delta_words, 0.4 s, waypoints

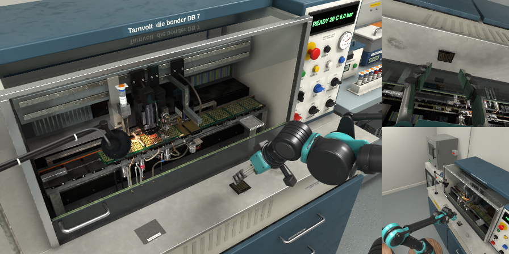R 164 723 788, -29 84 46, -85 0 -53, 68. Camera 802, 0 57 82, 100 1 0

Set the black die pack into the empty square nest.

R left 13 down 55 away 24 tipaway 2 tipleft 1
